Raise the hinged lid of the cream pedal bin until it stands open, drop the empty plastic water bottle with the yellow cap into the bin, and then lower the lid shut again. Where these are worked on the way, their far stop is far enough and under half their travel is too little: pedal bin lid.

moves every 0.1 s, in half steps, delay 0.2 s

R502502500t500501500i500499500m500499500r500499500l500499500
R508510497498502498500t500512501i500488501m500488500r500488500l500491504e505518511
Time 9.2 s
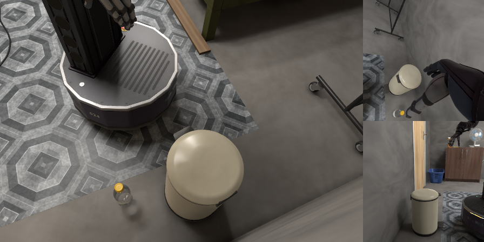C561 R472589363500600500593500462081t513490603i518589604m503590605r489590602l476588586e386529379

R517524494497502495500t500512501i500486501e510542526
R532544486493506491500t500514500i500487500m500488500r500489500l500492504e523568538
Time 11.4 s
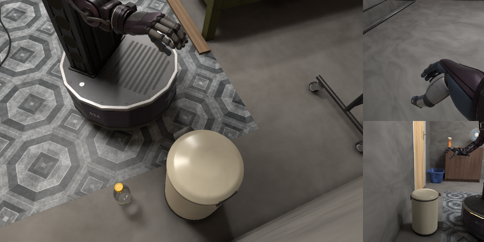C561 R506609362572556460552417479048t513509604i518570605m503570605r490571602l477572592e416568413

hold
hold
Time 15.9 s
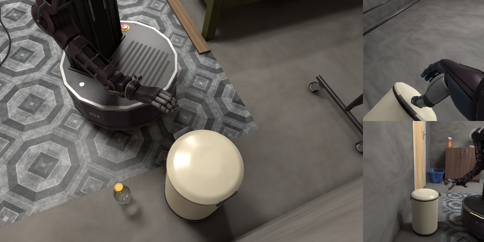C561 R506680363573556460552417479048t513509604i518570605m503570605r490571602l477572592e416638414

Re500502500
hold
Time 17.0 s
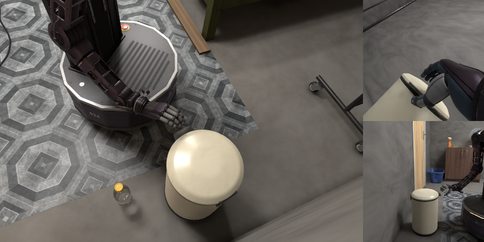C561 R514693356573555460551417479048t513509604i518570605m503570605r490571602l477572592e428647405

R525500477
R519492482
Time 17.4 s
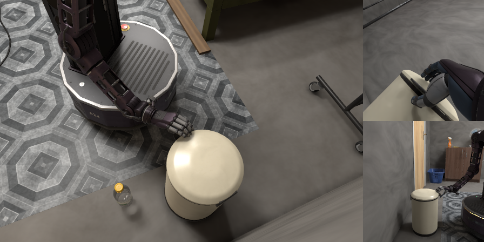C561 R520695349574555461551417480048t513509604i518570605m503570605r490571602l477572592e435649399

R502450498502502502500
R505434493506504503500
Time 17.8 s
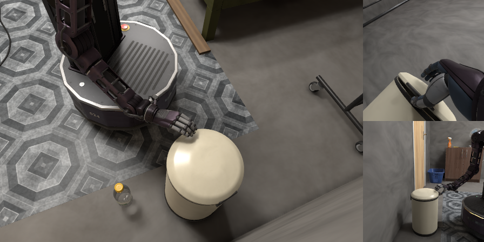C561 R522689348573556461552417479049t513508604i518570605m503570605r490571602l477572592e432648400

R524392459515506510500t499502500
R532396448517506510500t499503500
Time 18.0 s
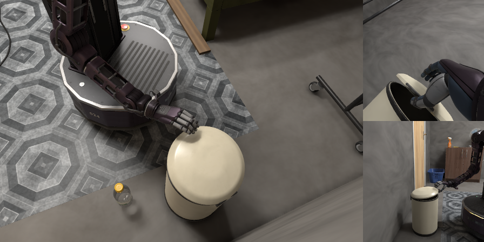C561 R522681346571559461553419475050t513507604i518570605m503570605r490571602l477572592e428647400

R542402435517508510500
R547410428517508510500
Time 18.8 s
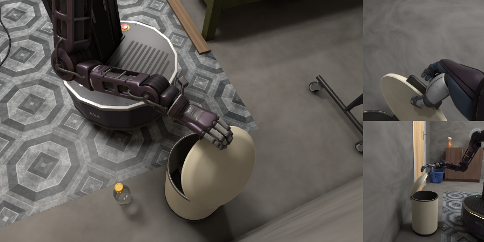C561 R539646320558576470560436453049t513509604i518570605m503570605r490571602l477572592e439641371

R551474414513508510500
R543482425513506508500
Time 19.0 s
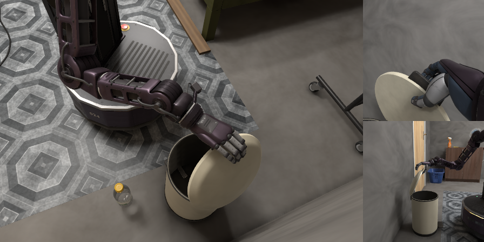C561 R544642311554580474562442447047t512510604i518570605m503570605r490571602l477572592e447637361

R537490439511504508500t500501500
R532494448507504505500
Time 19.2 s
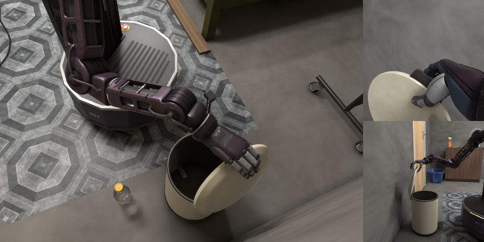C561 R550639302550583476562446443047t512511605i518570605m503570605r490571602l477572592e455632355

R526498457506504503500t501500500
R521498467
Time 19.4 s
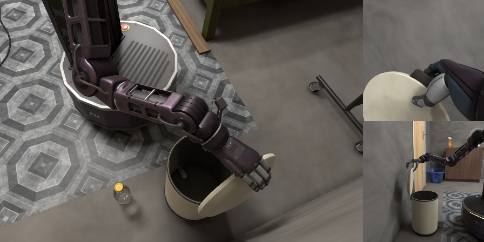C561 R553638295547586479563451440046t512511605i518570605m503570605r490571602l477572592e461627350

R513500482t501499500
R505500495500500502500t500498500
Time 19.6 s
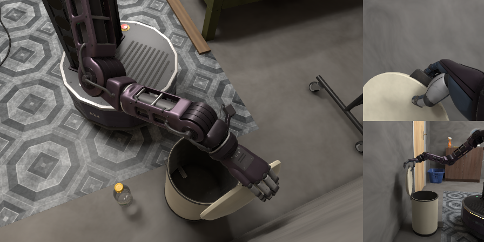C561 R556637291546587481563453438046t512511605i518570605m503570605r490571602l477572592e465624348

hold
Rt500499500
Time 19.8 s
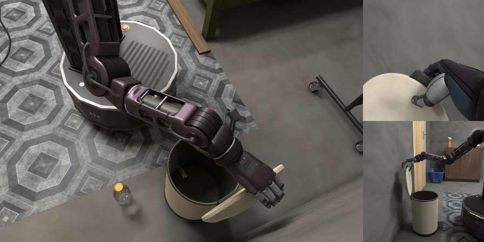C561 R558637288546587481562453437047t513511605i518570605m503570605r490571602l477572592e468622347

hold
hold
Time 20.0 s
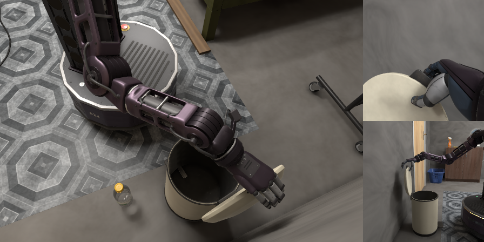C561 R558637288545587481563454437048t513509605i518570605m503570605r490571602l477572592e468622347

hold
hold
R500500502
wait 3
R496484499t500497500i500503500m500503500r500503500l500502500
R490464499500502500500
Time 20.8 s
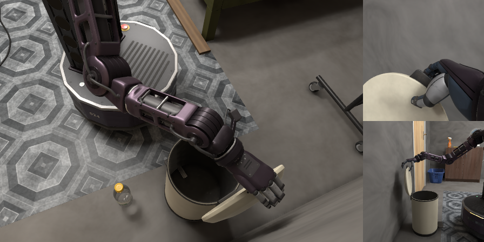C561 R558637289545587481563454437048t513509605i518570605m503570605r490571602l477572592e468622347

R482446499500510500500r500502500l500502500
R472440500501520504500
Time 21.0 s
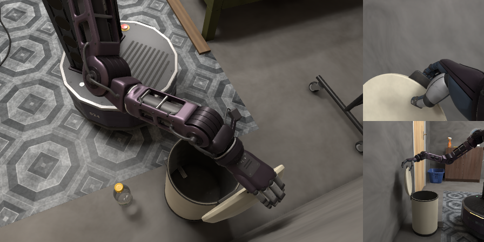C561 R557635288545587481563454437051t512508605i518571605m503571605r490572602l477574592e468622347

R459452502503528507500
R447470504503534508500
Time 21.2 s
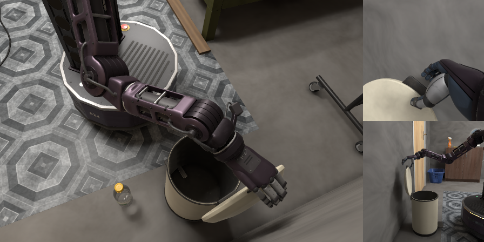C561 R555630288544587479560454435053t512507605i518572605m503572605r490573602l477575592e467621346

R430502512503538508500
R417528516503538508500
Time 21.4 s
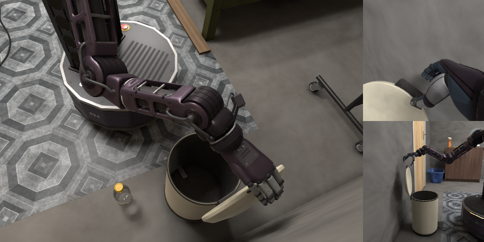C561 R551625288540589476554456428054t512507605i518572605m503572605r490573602l477575592e466621346

R410554521503534507500
R410570523503530507500e436542537
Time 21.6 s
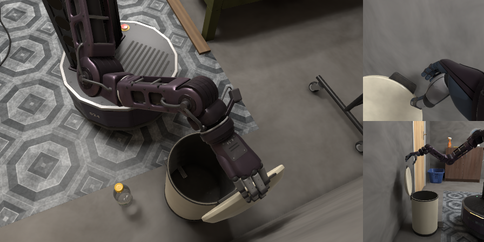C561 R543625289534590472545458421054t512507605i518572605m503572605r490573602l477575592e464623348

R414580524503526507500
R418582525501522506500
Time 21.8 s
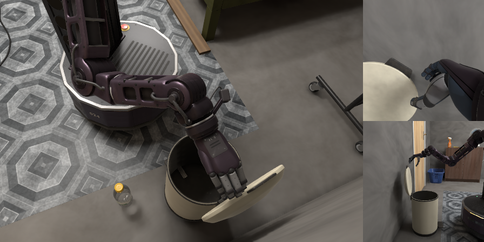C561 R534631291529591470537460416054t512507605i518572605m503572605r490573602l477575592e459628351

R422586525501518504500
R422586525501518504500
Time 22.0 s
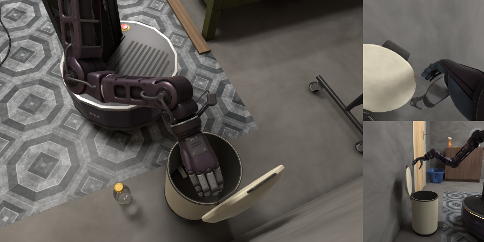C561 R525638293525591468530461413054t512507605i518572605m503572605r490573602l477575592e452632355

R424588525503518505500
R426588526501518506500
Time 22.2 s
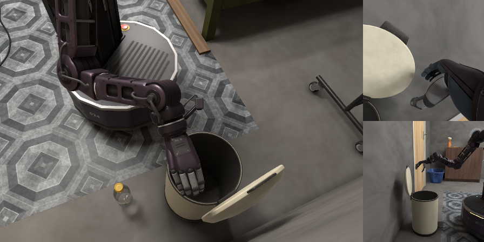C561 R517647295522592467525462411054t512507605i518572605m503572605r490573602l477575592e446636360

R428590526501516504500e455522558
R430592526501516504500e459518559
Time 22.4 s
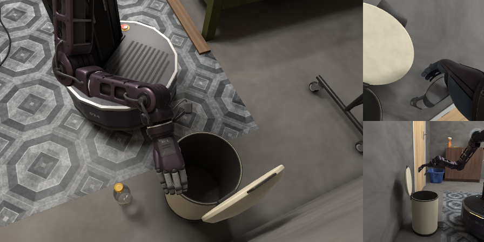C561 R510655298518592467520463409054t512507605i518572605m503572605r490573602l477575592e441639366

R430590524501516504500e465516558
R432590527501516504500e473514559
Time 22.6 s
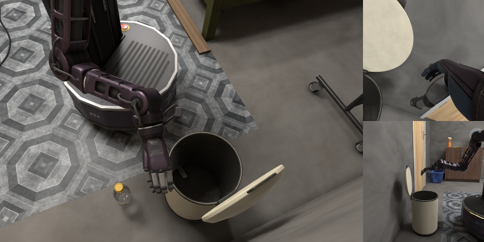C561 R502664300515593466516464408054t512507605i518572605m503572605r490573602l477575592e436641372

R432592527501514504500
R434592527501514504500
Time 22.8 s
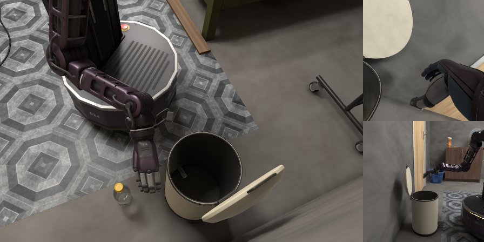C561 R495673302512593466511464407054t512507605i518572605m503572605r490573602l477575592e433643378

R435592527501516504500
R435592529501516504500
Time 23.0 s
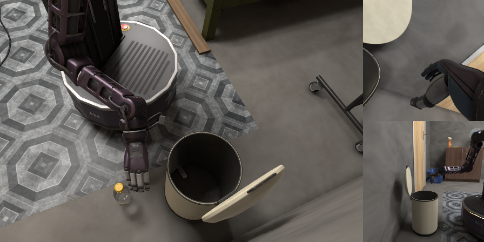C561 R488682305509593466507465407054t512507605i518572605m503572605r490573602l477575592e430644384

R437594531501516504500e497508536
R441594532502516502500e495502521
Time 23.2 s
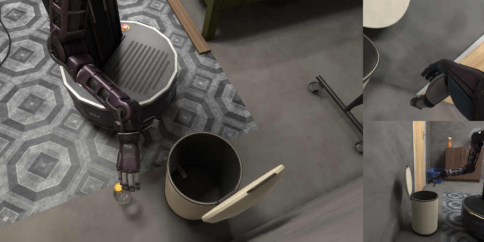C561 R481691308506594466502466406054t512507605i518572605m503572605r490573602l477575592e429645390

R445588529502518502500e495500507
R454578528501516504500e505502505
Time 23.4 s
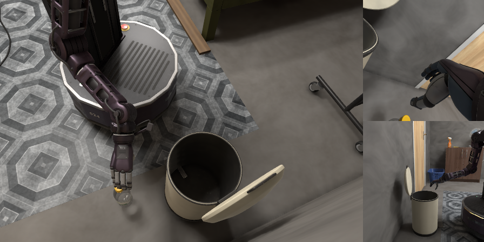C561 R475701311503594466498466406054t512507605i518572605m503572605r490573602l477575592e429646394

R465560521501514504500e510504503
R478540515502510502500e508502501
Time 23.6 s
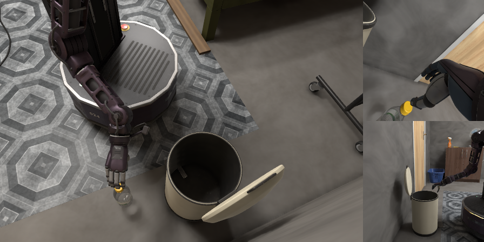C561 R469709313501594466492467406054t512507605i518572605m503572605r490573602l477575592e429646395

R489520506e503500496
Re499498496
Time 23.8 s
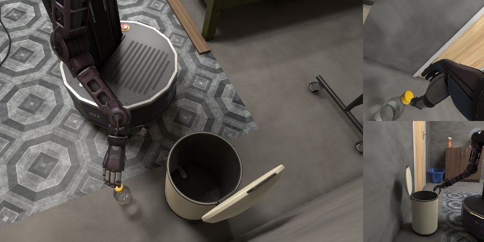C561 R466715315498594467489467406054t512507605i518572605m503572605r490573602l477575592e430647395

hold
hold
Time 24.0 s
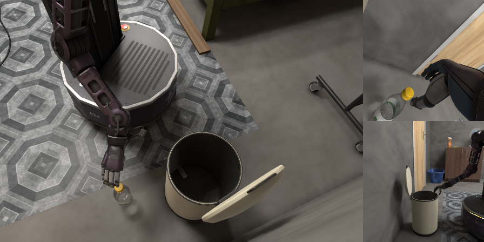C561 R465716316497594467488467406054t512507605i518572605m503572605r490573602l477575592e430647395

hold
R500502500
R500510498
R499526494
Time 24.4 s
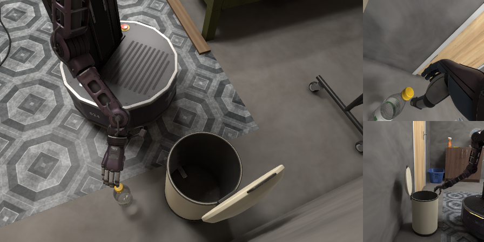C561 R465716316497594467488467406054t512507605i518572605m503572605r490573602l477575592e430647395

R500544488
R498554484
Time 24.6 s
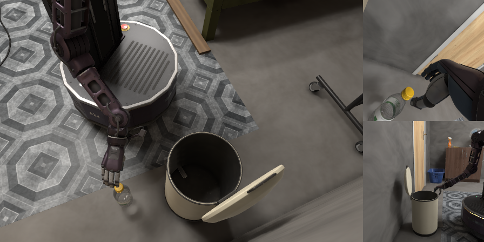C561 R465717316497594467488467406054t512507605i518572605m503572605r490573602l477575592e431647395

R498556484
R498546486
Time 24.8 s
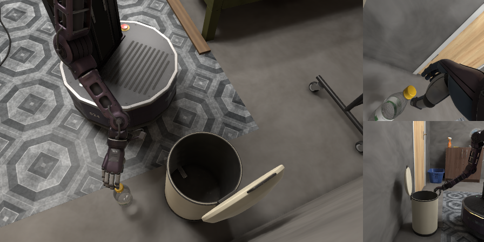C561 R465720315497594467488467406054t512507605i518572605m503572605r490573602l477575592e433647393

R500538488
R499532490
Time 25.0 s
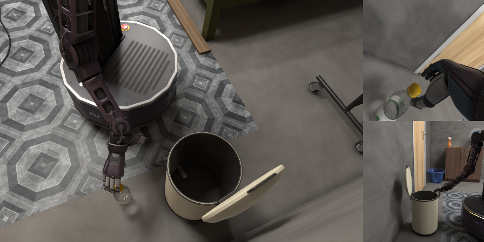C561 R465726313497594467488467406054t512507605i518572605m503572605r490573602l477575592e438648389

R501524492
hold
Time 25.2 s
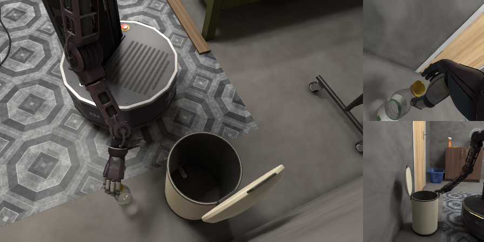C561 R465730312497594467488467406054t512507605i518572605m503572605r490573602l477575592e442648386

hold
hold
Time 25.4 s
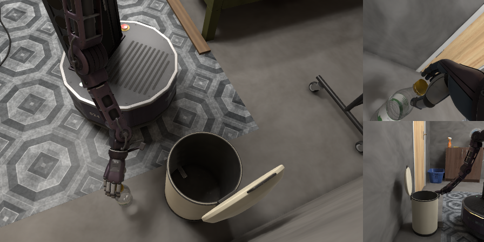C561 R465732311497594467488467406054t512507605i518572605m503572605r490573602l477575592e446647383

hold
hold
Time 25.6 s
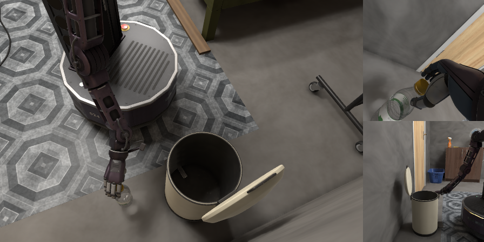C561 R465733311497594467488467406054t512507605i518572605m503572605r490573602l477575592e446647383

R498502500
hold
R498502498
hold
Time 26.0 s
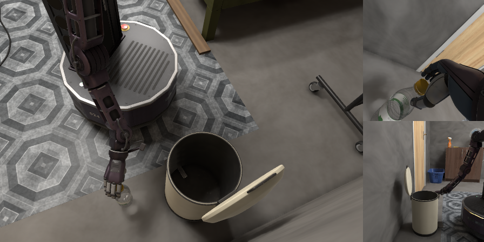C561 R465733311497594467488467406054t512507605i518572605m503572605r490573602l477575592e446647383

hold
hold
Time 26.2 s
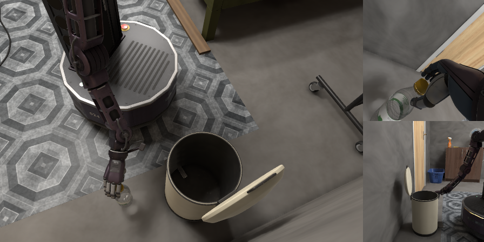C561 R464733311497594467488467406054t512507605i518572605m503572605r490573602l477575592e446647383

Rt500512500i500488500m500488500r500488500l500489500
hold
Rt500511500i500489500m500488500r500488500l500491499
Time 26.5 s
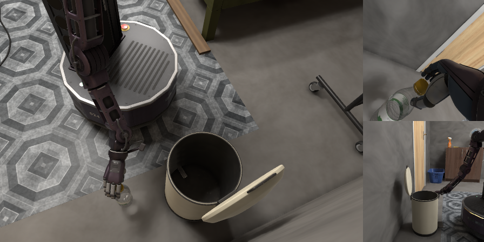C561 R464733310497594467488467406054t512507605i518572605m503572605r490573602l477575592e446647382

Rt500511500i500494500m500492500r500492500l499491499
Rt500506500i500494500r500494500l500496500
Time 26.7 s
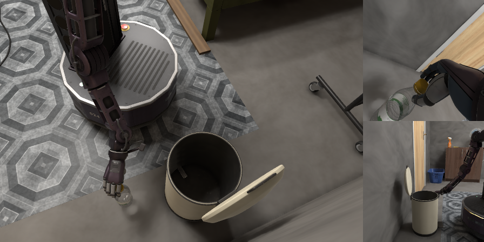C561 R464733310497594467488467406036t512515605i518563606m503563606r489564603l477565592e446647382

Rt500498500i500494500m500499500r500495500l500495500
Rt500504499i500497499m500497499r500495500l500495500
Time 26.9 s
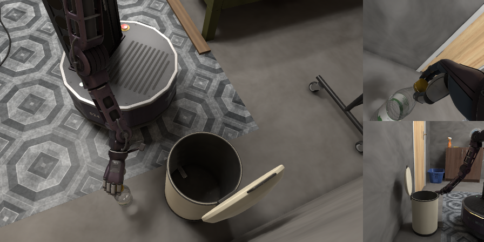C561 R464733310497594467488467406027t512519605i518559606m503559606r489559603l477561592e446647382

Rt501511497i500496498m500496498
Rt501515496i500496498
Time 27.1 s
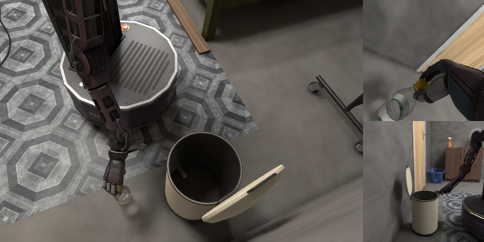C561 R464732310497594467488467406027t512519605i518557606m503558606r490555603l477558592e446647382

Rt501511497
R502492500m500496499
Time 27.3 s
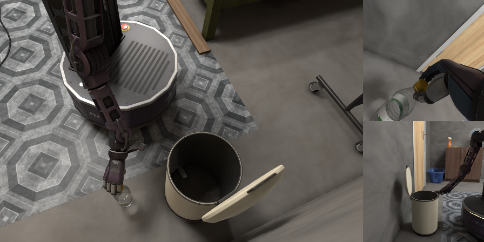C561 R464733310497594467488467406026t512519605i518557605m503558606r490552603l477555592e446647382

R502474500i499494499
R500452500
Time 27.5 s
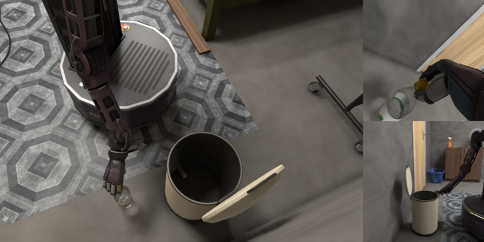C561 R464733311497595467488467406024t513521604i518558605m503558605r490552603l477554592e446647382

R500432500498500500500
R498428500t501510498m501495499
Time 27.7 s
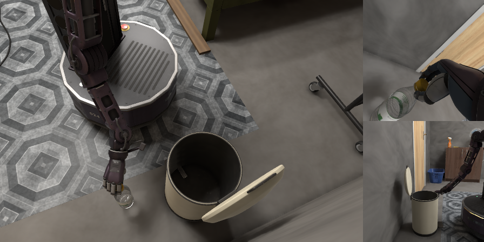C561 R465730310497595467488467406025t513521604i518558605m503558606r490552603l477554592e444647385

R500440502t501511498
R500462502
